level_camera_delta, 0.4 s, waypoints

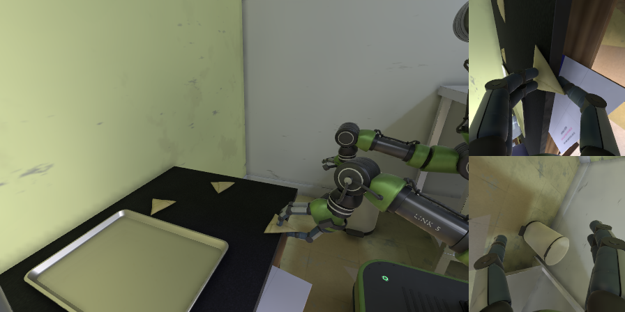R 413 462 839, 2 76 65, -21 -63 75, 126, tips 0 -75 146, 12 74 147, -12 74 147. L 128 420 480, -74 57 34, 52 82 -25, 26, tips 0 21 146, 12 -21 146, -12 -21 146. Camera 1003, -2 39 92, 100 4 0

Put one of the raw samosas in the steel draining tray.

R500500500499499500500m500500500 L500498500500500500487t500492500i500506500m500506500
